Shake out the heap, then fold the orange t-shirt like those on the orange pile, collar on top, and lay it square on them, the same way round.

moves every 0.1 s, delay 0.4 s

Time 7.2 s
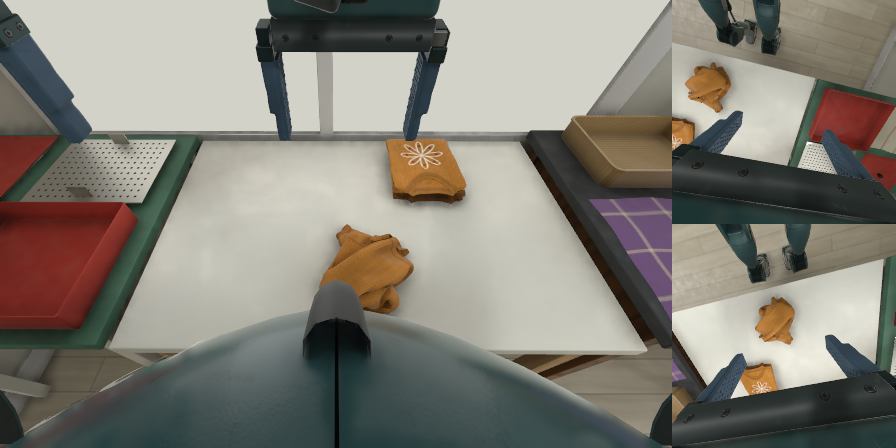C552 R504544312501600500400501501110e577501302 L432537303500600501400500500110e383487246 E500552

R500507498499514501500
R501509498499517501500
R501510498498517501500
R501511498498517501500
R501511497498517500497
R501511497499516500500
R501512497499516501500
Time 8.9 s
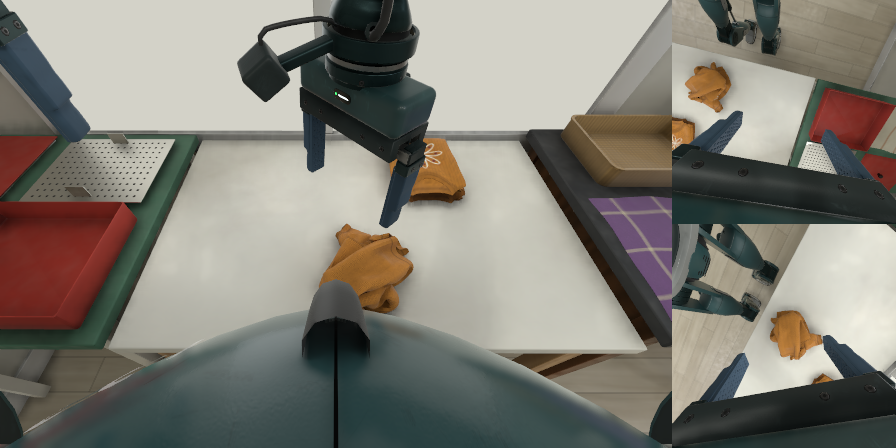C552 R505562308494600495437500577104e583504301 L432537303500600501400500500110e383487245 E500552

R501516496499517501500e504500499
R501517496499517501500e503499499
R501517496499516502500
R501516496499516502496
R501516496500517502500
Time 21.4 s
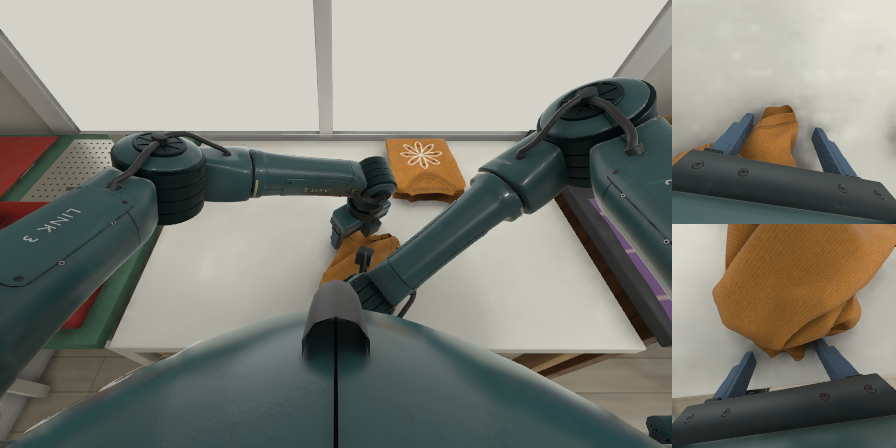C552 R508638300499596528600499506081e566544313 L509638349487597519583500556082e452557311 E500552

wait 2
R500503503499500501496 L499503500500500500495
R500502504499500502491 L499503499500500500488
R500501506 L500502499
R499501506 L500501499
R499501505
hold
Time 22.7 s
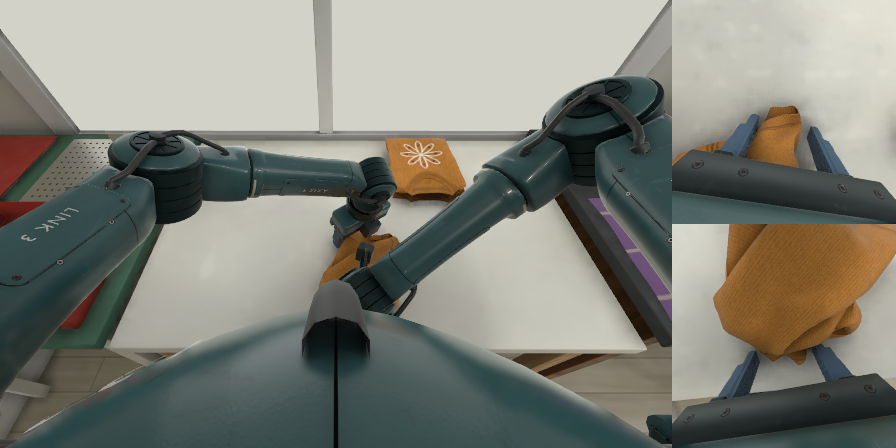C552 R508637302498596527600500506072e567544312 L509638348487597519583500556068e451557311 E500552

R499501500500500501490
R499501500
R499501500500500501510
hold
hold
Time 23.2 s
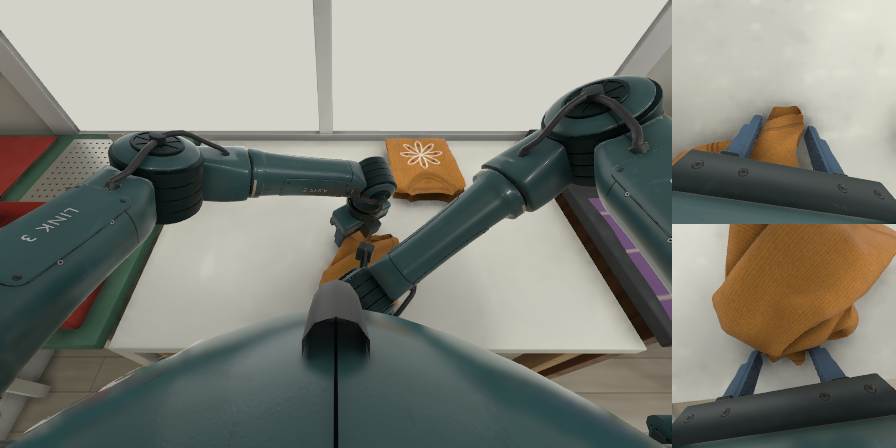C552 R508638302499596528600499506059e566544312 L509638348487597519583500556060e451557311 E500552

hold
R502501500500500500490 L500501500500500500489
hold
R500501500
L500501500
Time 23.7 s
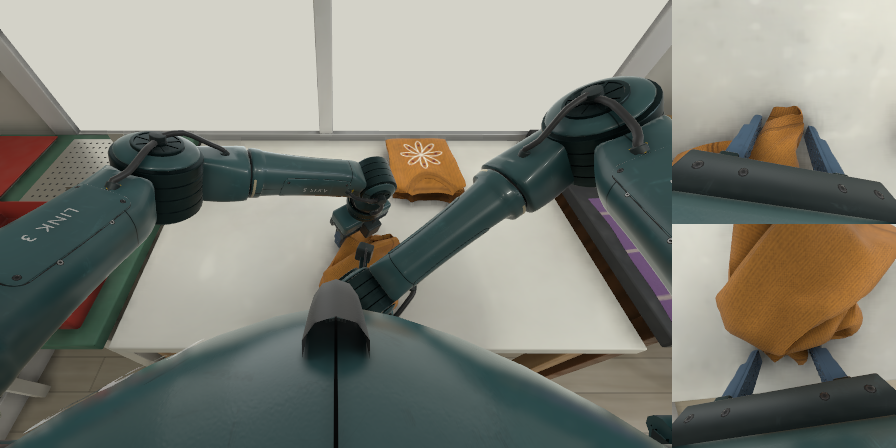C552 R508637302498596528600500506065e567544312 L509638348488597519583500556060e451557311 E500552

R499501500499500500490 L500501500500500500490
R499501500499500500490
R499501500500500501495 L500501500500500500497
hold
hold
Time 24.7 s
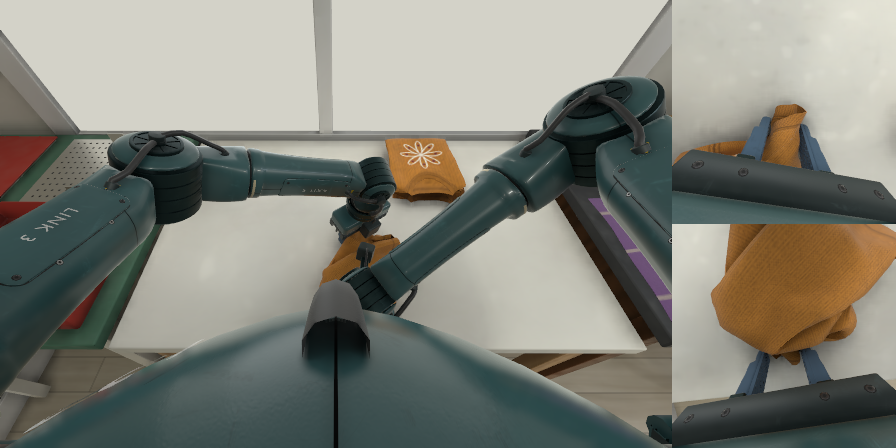C552 R508638302499596527600500505043e567544312 L509638348488597519583500556038e451557311 E500552

hold
R500501500500500500490 L500501501500500500490
R500501500500500500490
R499501500500500501496
L500501500500500500497
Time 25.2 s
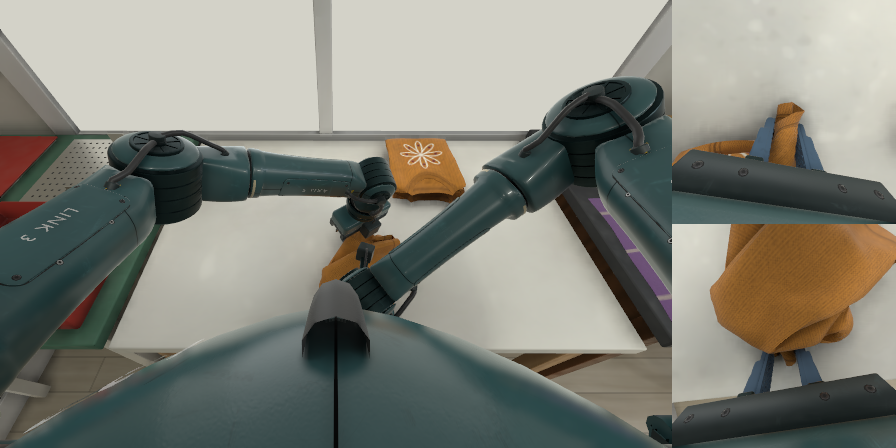C552 R508638302498596528600500505030e567544312 L509638348488597519583500556027e451557311 E500552

hold
hold
hold
hold
R499501501500500500491 L500501500500500500493
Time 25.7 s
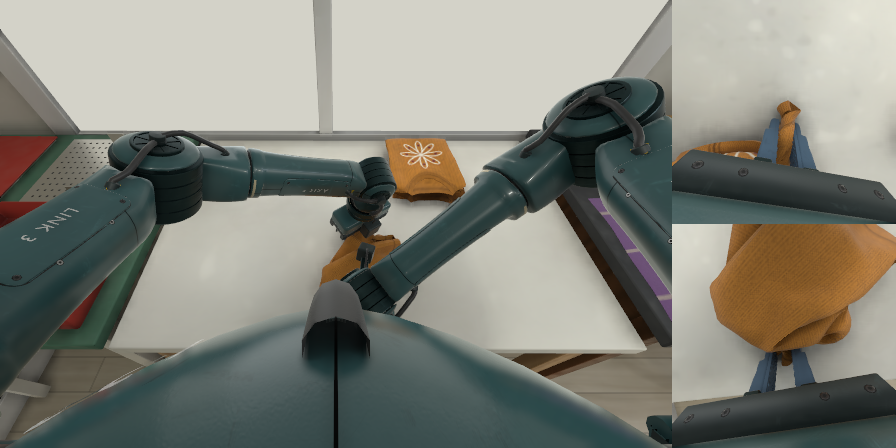C552 R508638302498596528600500505021e567544312 L509638348488597519583500556015e451557311 E500552

hold
R499501501500499500497
R500501500
hold
hold
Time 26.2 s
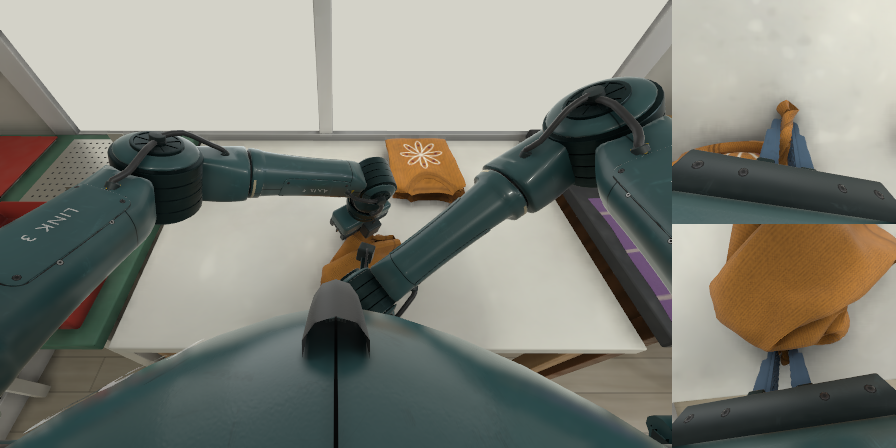C552 R508638302499596528600500505010e567544312 L509638348487597519583500556008e451557311 E500552

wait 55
R503493501499500501500 L498494501500500499500
R506486502499499501500e511485500 L496486501501499498500
R508481502499498501500e511480499 L495480502501499497500
R508478502499497501500e515479499 L494478502501499497500
R509476503499497501500 L493476502501499497500
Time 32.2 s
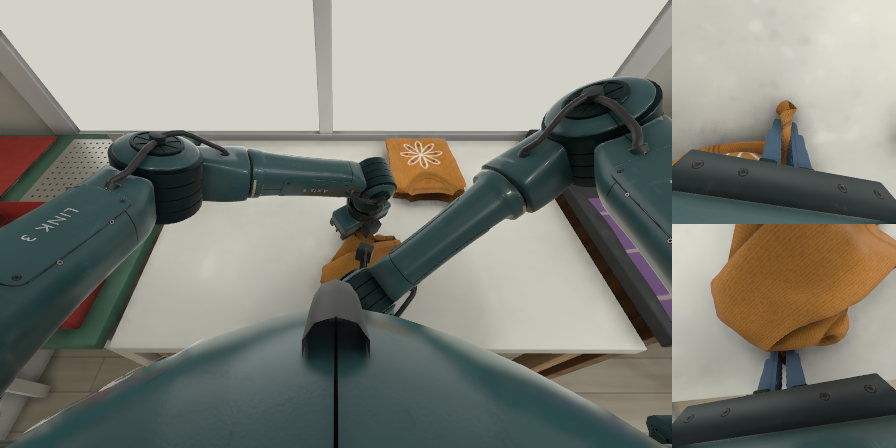C552 R508637302498596528600500506007e568543312 L509637348488597519583500556008e450556311 E500552

R510475503499497501500 L493474502501499496500
R511473503499497501500e519475493 L493472502502499496500
R511472504499497501500e519472492 L492472502502499496500e481482502
R511472504500496501500e521473490 L492472501502499496500
R511471505500496501500 L491471500502499496500
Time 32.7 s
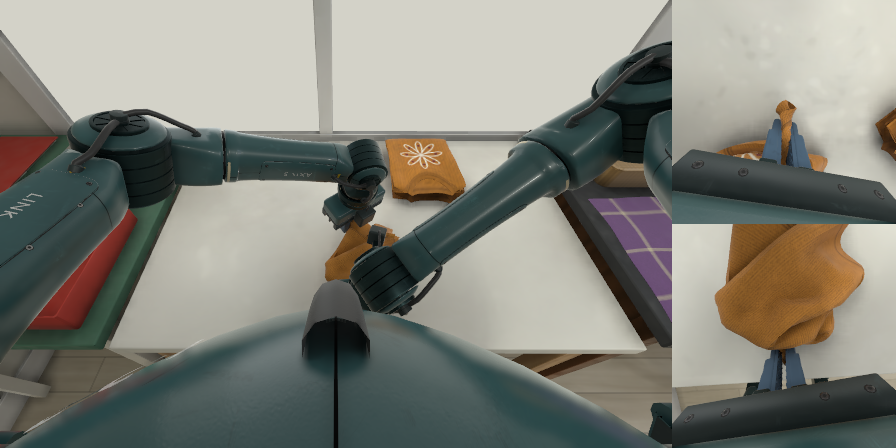C552 R512626303495597526599502511007e577532310 L506626349493598521581494558008e441549313 E500552

R512470506501496501500 L490470500502499495500
R513469507501495502500 L488469501503498495500
R514468509502494502500e528476477 L486468500504497495500
R515466512503493502500e528477474 L485465500504497494500
R515464514504493502500e530481471 L482463500504496494500
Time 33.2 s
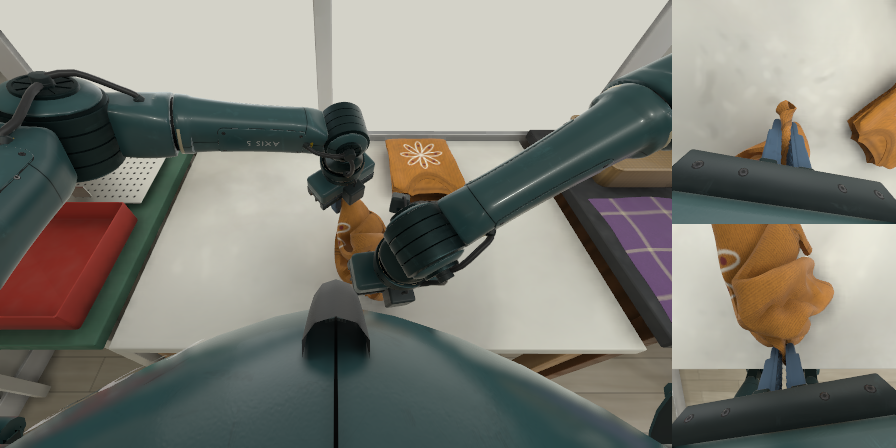C552 R519610306491597524598505517007e589518304 L501610349500597525579485559008e430540313 E500552

R516463515504492502500e530485469 L481463500505496494500
R516462516505492501500 L481463500505496493500
R515461517506492501500 L481462500505496493500
R514462517506492501500 L481462500505495494500
R513463518506491501500 L481462500506495494500
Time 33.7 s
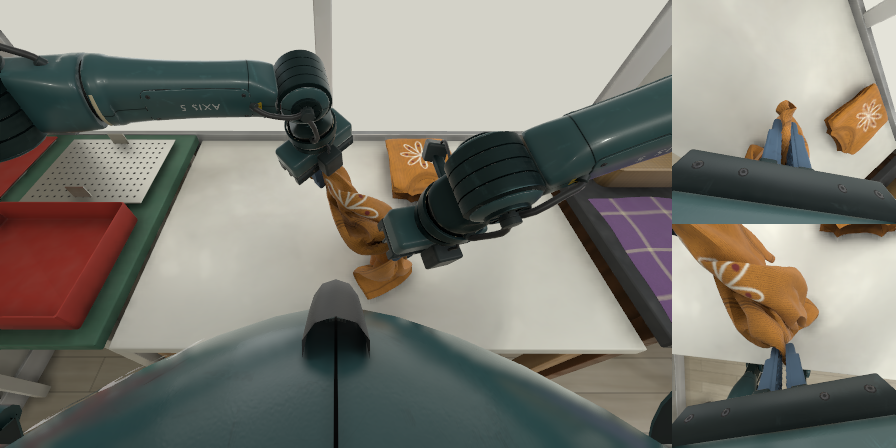C552 R527591311484595528595508529007e605507289 L493591349509594532573472562008e415532309 E500552

R511465517506492500500 L482465500505496494500
R509466516507493500500e509497484 L483467501504496494500e481488483
R507466517508493499500e506495486 L484467501505496494500
R506467517508493499500e504496490 L485467500505496494500
R505467517508493498500 L484467501505496494500
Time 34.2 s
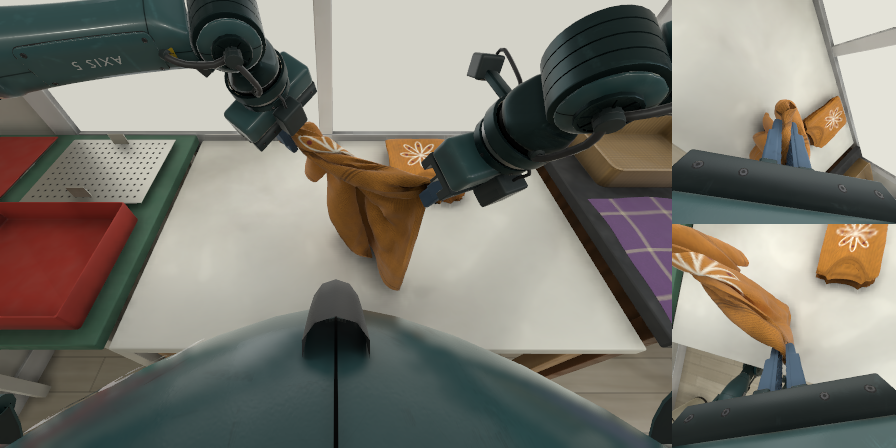C552 R534571321477591534589506545007e617506275 L482570349518588543564456564008e400526301 E500552

R505467518509493498500 L484467501505496494500
R505467518511493497500 L484468500504495495500
R505467519512494497495 L485467500504495495500
R504468519512494497500 L486468500505496494500
R503469518512494497500e498494496 L486469501505496494500
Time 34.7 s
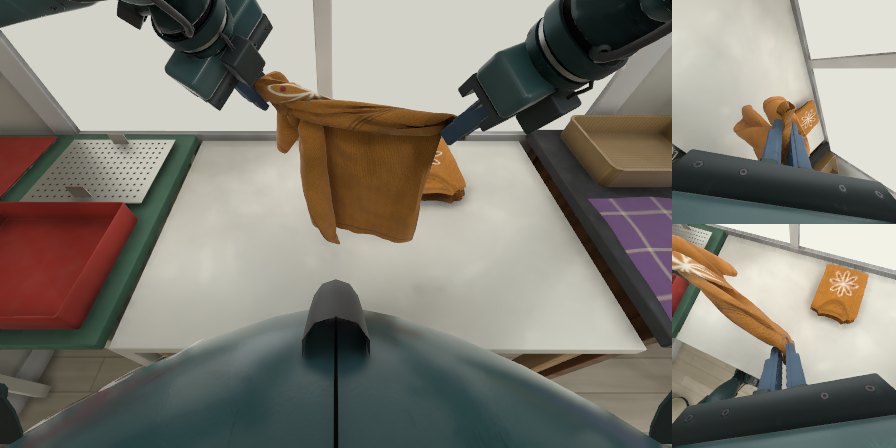C552 R538552330473586544582497557007e619504270 L474552350525581553553443563008e391521292 E500552

R502472516511495497500 L488471501504496494500
R501483510506497498500 L493482500
hold
hold
L500501500501500500500
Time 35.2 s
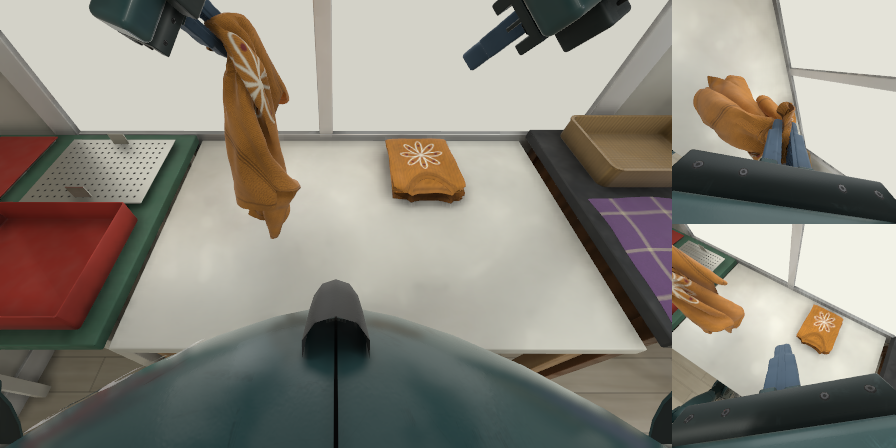C552 R540534340471576558574479564000e619501267 L466534350528574561541433562008e386518286 E500552

hold
L500500500
L500500500
hold
hold
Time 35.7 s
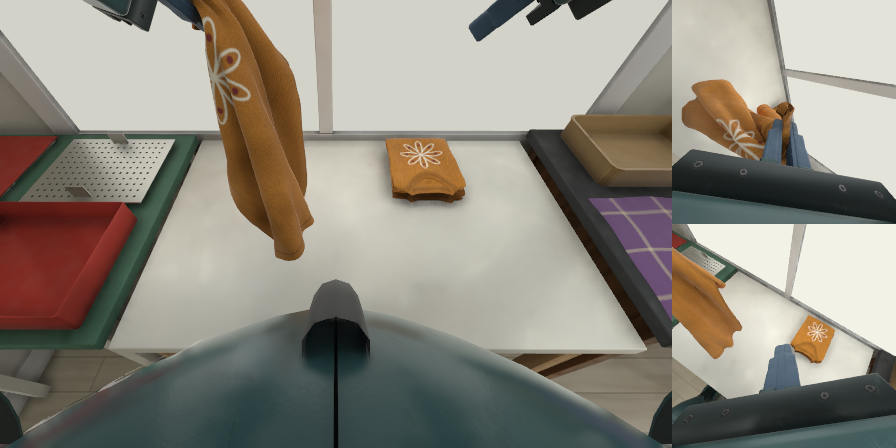C552 R540531341471575560572476565000e618501268 L465531350529572563539431561008e385518285 E500552

hold
hold
hold
hold
hold
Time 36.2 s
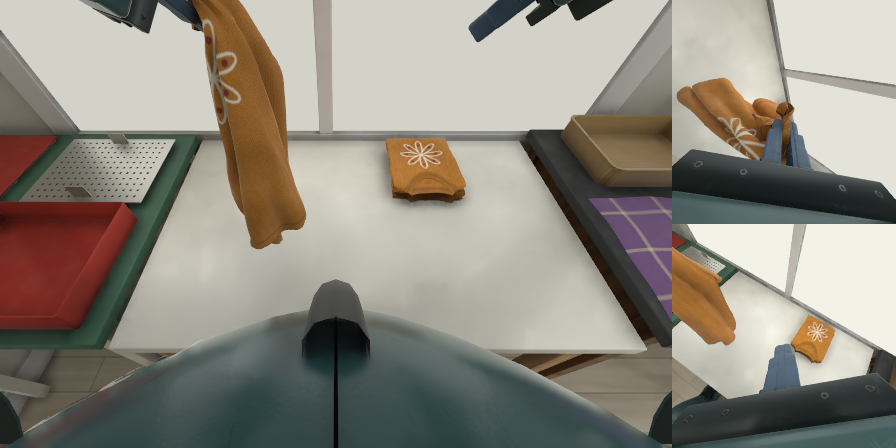C552 R540531341471575560573476565000e618501268 L465531350529572563539431561008e385518285 E500552

hold
hold
hold
hold
hold
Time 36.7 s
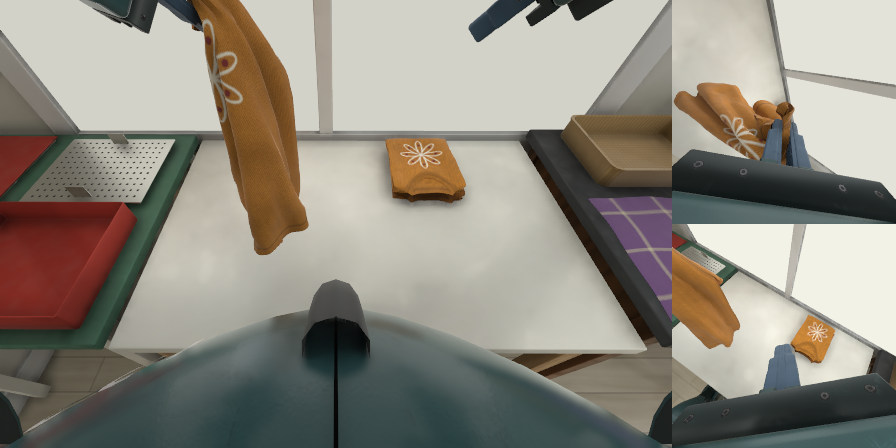C552 R540531341471575560573477565000e618501268 L465531350529572563539431561008e385518285 E500552

hold
hold
hold
hold
hold
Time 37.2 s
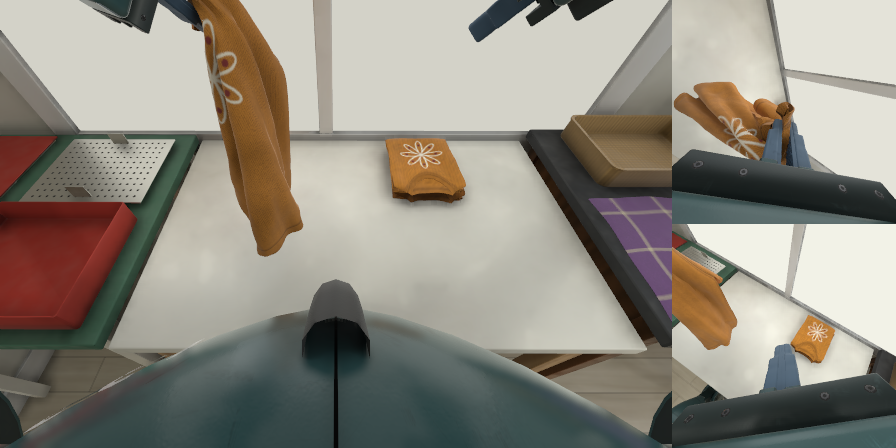C552 R540531341471575560573477565000e618501268 L465531350529572563539431561008e385518285 E500552

hold
hold
hold
hold
hold
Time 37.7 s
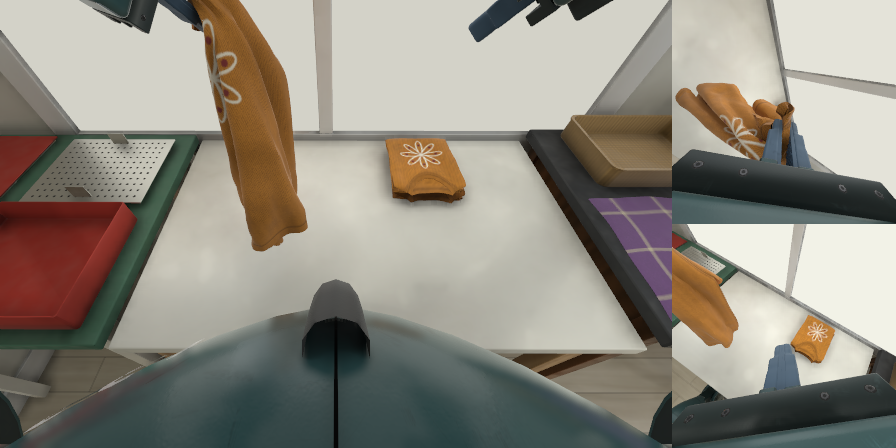C552 R540531341471575560573477565000e618501268 L465531350529572563539431561008e385518285 E500552

hold
hold
hold
hold
hold
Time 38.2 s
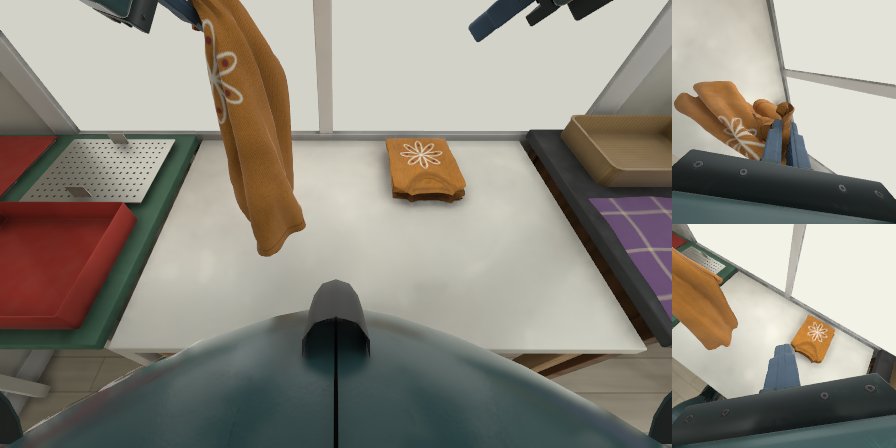C552 R540531341471575560573477565000e618501268 L465531350529572563539431561008e385518285 E500552

hold
hold
hold
hold
hold
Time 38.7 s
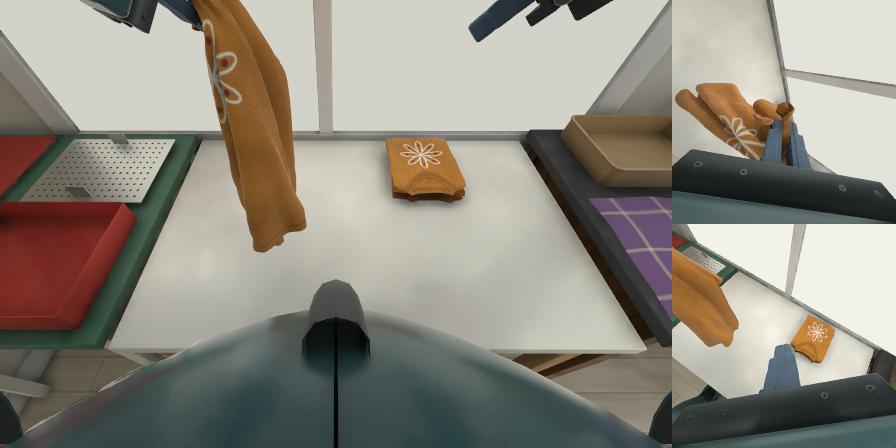C552 R540531341471575560573477565000e618501268 L465531350529572563539431561008e385518285 E500552

hold
hold
hold
hold
hold
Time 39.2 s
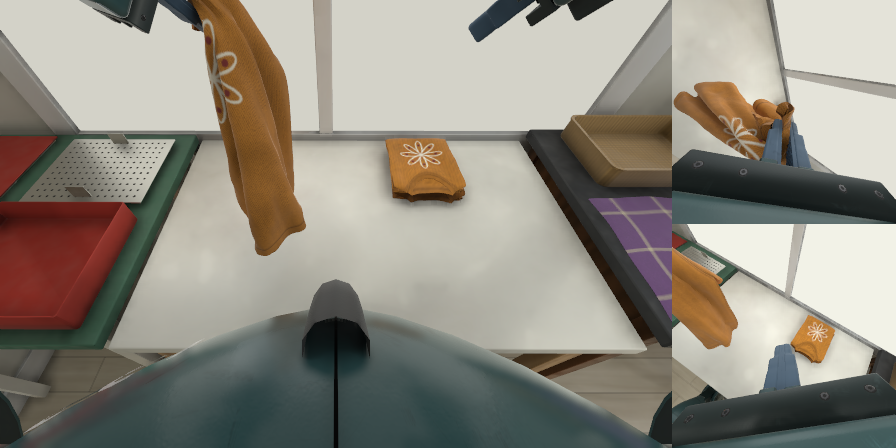C552 R540531341471575560573477565000e618501268 L465531350529572563539431561008e385518285 E500552

hold
hold
hold
hold
hold
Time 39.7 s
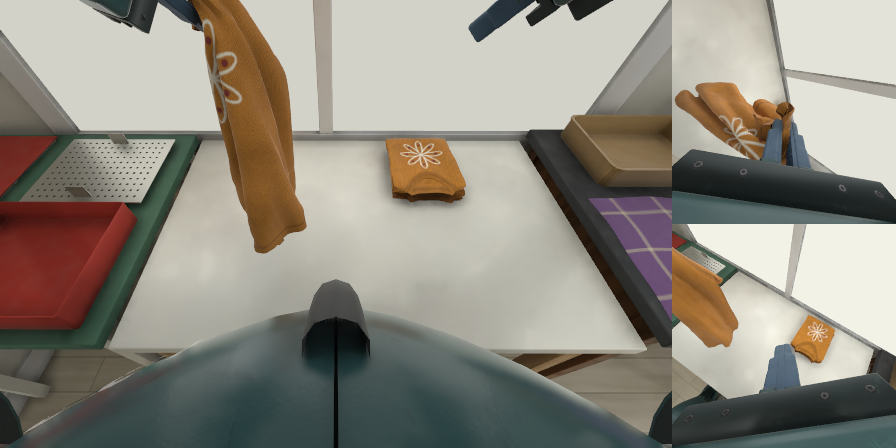C552 R540531341471575560573477565000e618501268 L465531350529572563539431561008e385518285 E500552

hold
E500499
E508486
E522460
E537433
E543420
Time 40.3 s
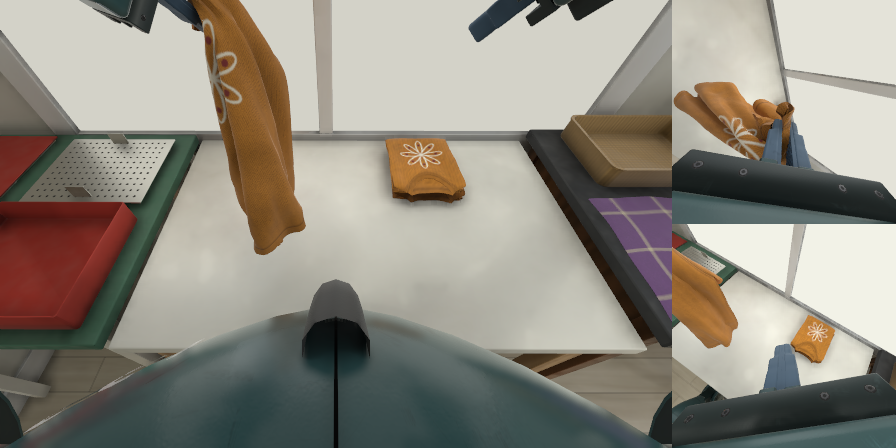C552 R540531341471575560573477565000e618501268 L465531350529572563539431561008e385518285 E500552

E538429
E524455
hold
hold
hold
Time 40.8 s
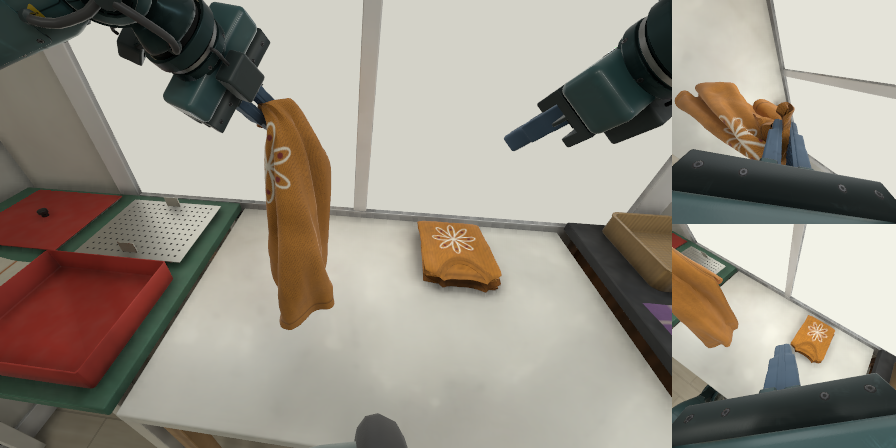C534 R558538330481575564582477552000e623507244 L485538350539572557548431554008e396525300 E510534

hold
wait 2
R498501502500498501510 L500499500501503502500
R495503504500495503500 L501499501502505504500
R493504505500494504500 L501499502503507505500
R493504505501494504507 L501499502504508505500
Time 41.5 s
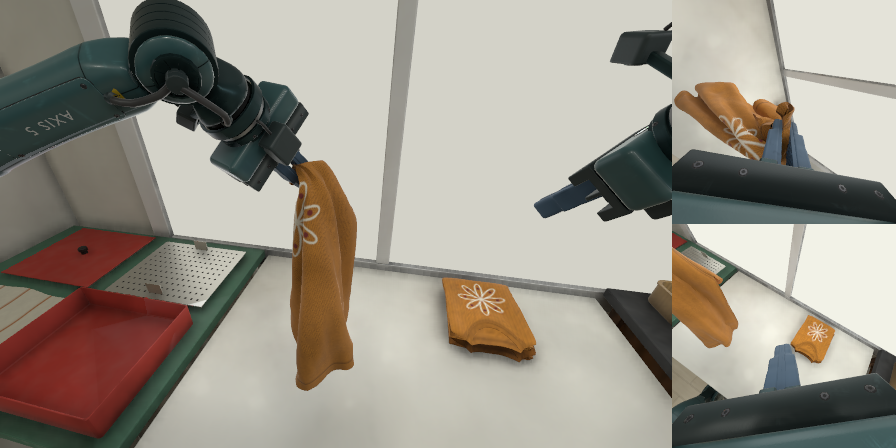C530 R562540327484575564584477548000e623509239 L490540350541572556550431552008e399527304 E512530

R492504505501493505500 L501499501504508506500
R491505506501492506507 L501499501504509506500
R491506507502492506500 L502499502504510507500
R491505507502491506508 L501499502504510507500
R491505507502491506500 L501498502505511507500
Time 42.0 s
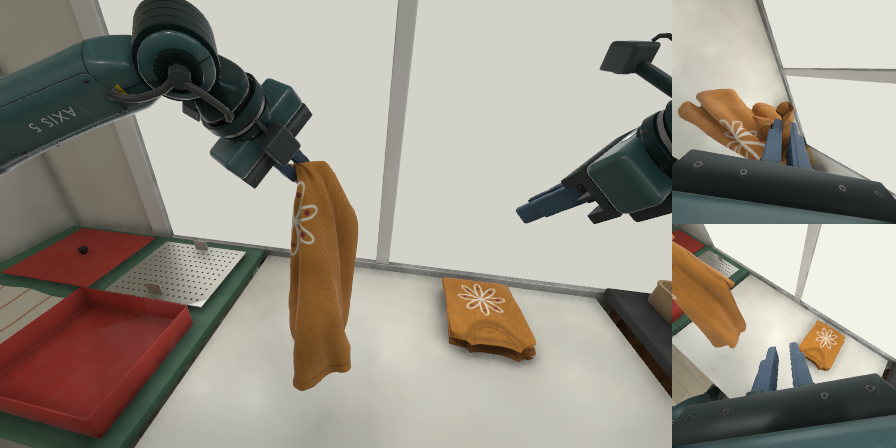C530 R559542329472573562580482557017e625513240 L490539351541573555563434540008e400526304 E512530

R490506507502491506508 L501498502505511507500
R489506507503491506500 L502498502505511508500
R489506508504491507508 L502498502505511508500
R490507507504492507500 L501499502505512507500
R490506507504492507508 L501499502505512507500
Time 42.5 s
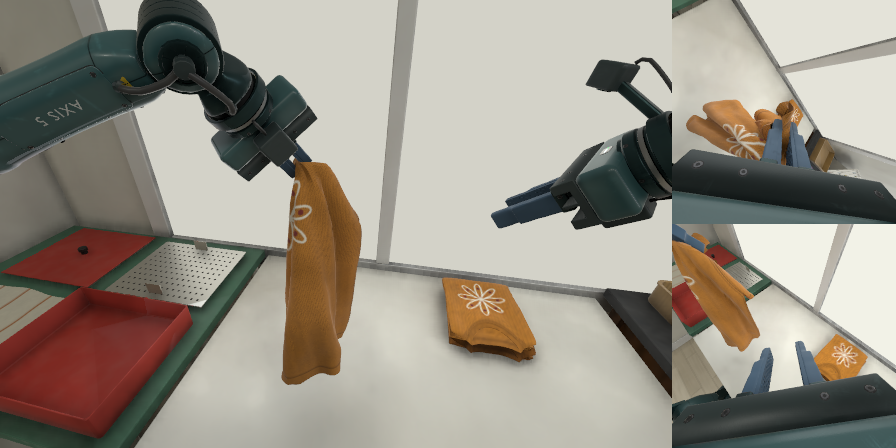C530 R553545333454567558571488569040e626518243 L491538352542574553578440521008e400526305 E512530

R489506508504492507500 L501498502505511507500
R489506508504492507507 L502498502505511507500
R490506507504492507500 L502499502505511507500
R491506506505493507506 L501499501505511507500
R491505506505494507500 L501499501505510507500
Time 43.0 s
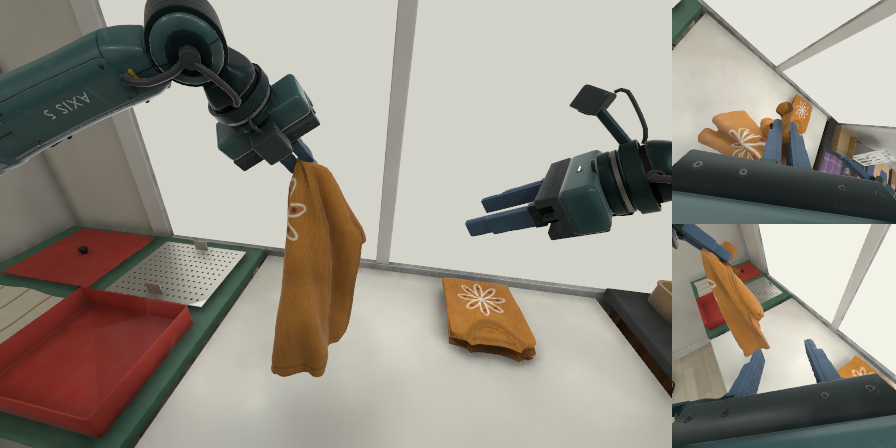C530 R548549337437555554560491579056e627526248 L492538353543575551587452498007e402526306 E512530

R491505506504494506506 L501498502504510506500
R492505506504494506500 L501499502504509505500
R492505506504495506504 L501499501504508505500e500496499
R493504505504496505500 L501499501504507505500
R495503504504497504500 L501498501503506504500
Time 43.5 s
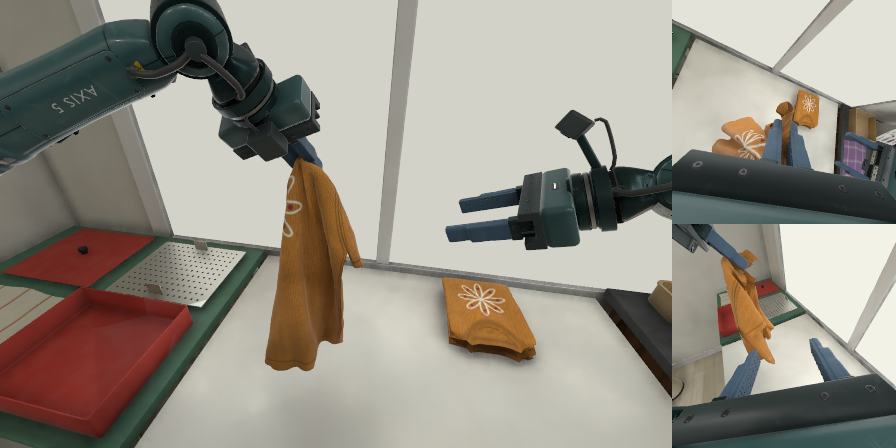C530 R542552341424542549550491586076e627535252 L493537354543576549590464475007e403525307 E512530

R497502502 L500500501501504502500
hold
hold
hold
hold
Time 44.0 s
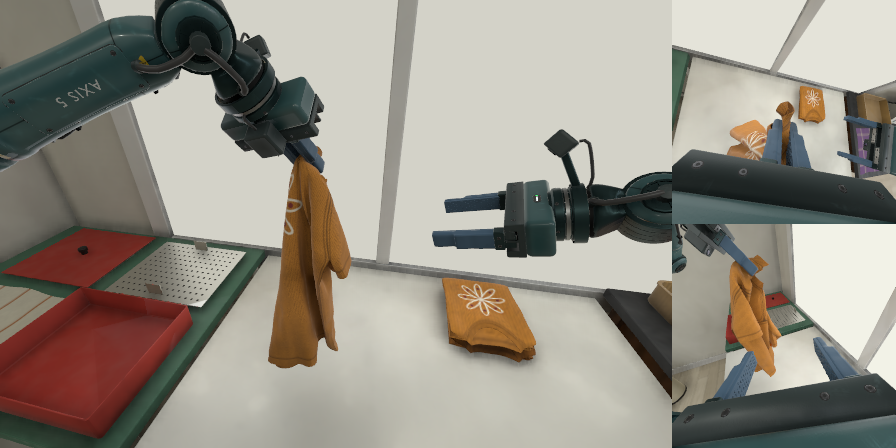C530 R539554343417533546545489589080e626542256 L493537355543576548589473463007e404524307 E512530

hold
hold
hold
hold
hold
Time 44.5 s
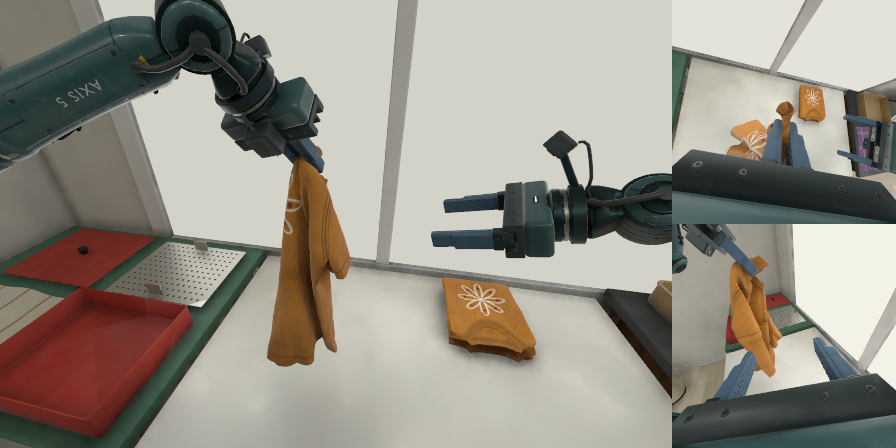C530 R539554343418533546545489589080e626542256 L493537355544576548589473462007e404524307 E512530

hold
hold
hold
hold
hold
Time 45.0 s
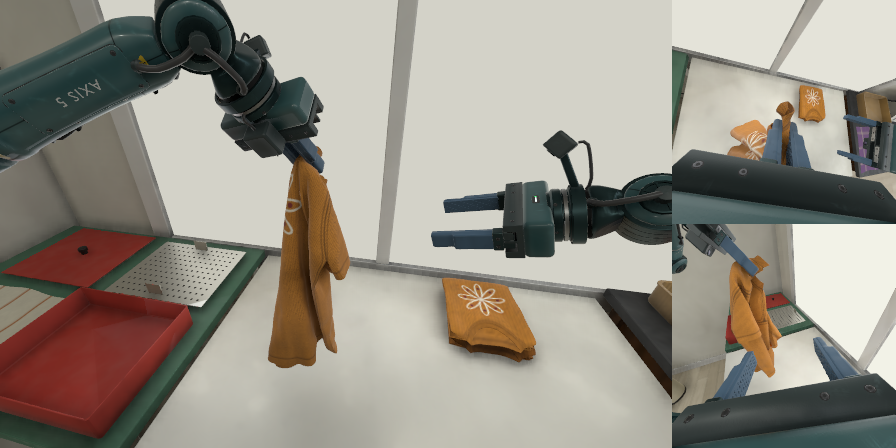C530 R539554343418533546545489589080e626542256 L493537355544576548589473463007e404524307 E512530

hold
hold
hold
R495502501500499501497 L500499500502503502500
R490504502499498501494 L500499500503505503500
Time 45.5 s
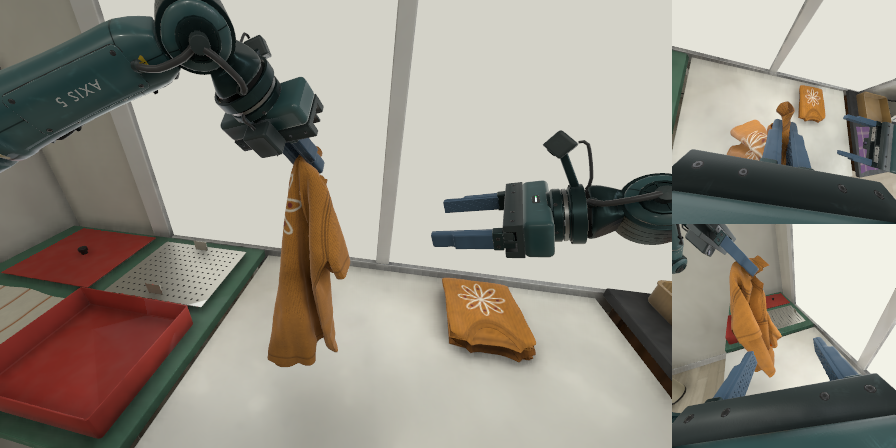C530 R539554343418533546545489589080e626542256 L493537355544576548589473463007e404524307 E512530

R486505503499497501500 L500500500504506504500
R484505503499497501496 L500500500504508505500
R483506503499497501500e492500512 L500500500505509505500
R482506503498497501496 L500500500505509506500
R482506503498497501500 L500500500505509506500
R481507503499497501496 L500500500505510506500
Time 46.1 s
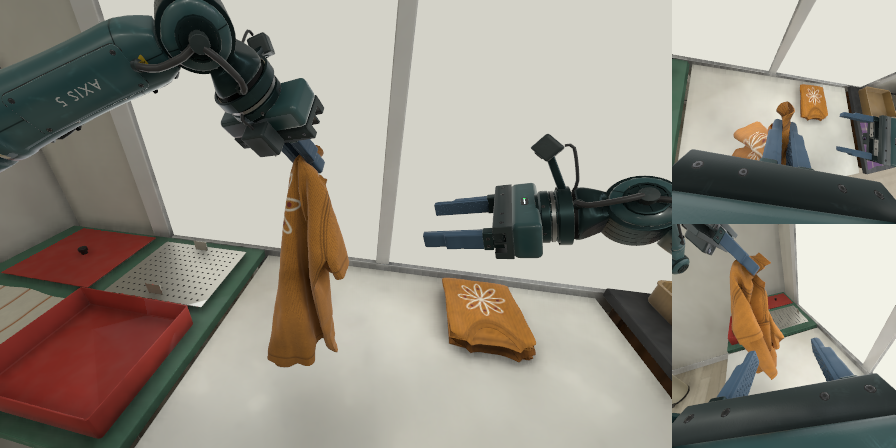C530 R534556344416532543542491590070e623543260 L493537355543576548587479455007e404524307 E512530

R481507503499497501500 L500500500505510506500
R481507503499497501497 L500500500505509506500
R483506504499497502500 L500500500505508505500
R485505503498497502497 L500499499505508505500
R486505502499497501500 L500499500504507504500
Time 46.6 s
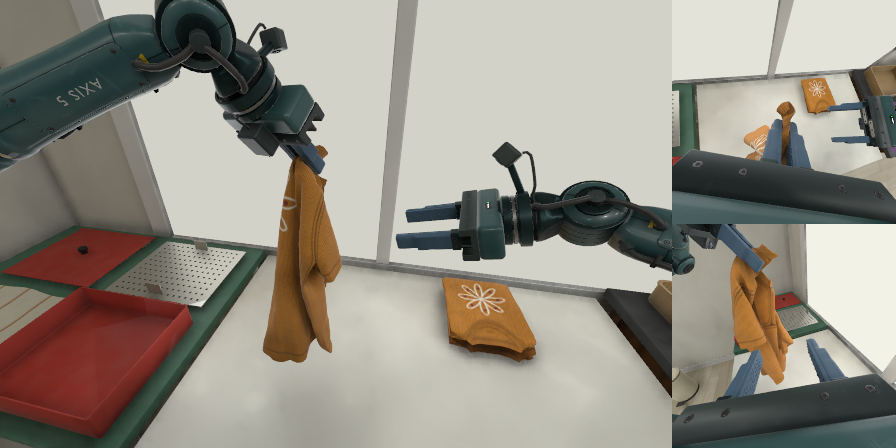C530 R524559346413532537537494593062e618545267 L493537355544576548578494438007e404525307 E512530

R488504502500498501500 L500500500503506503500
R494502502 L500500500502504502500
R498500500499500500500
hold
hold
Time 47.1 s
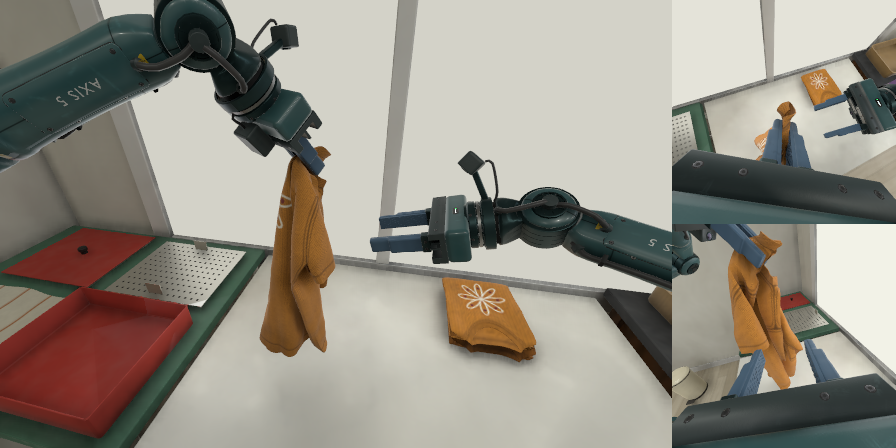C530 R515562348410530531532497595056e613548273 L493536355544576548569506428007e404525307 E512530

hold
hold
hold
hold
hold
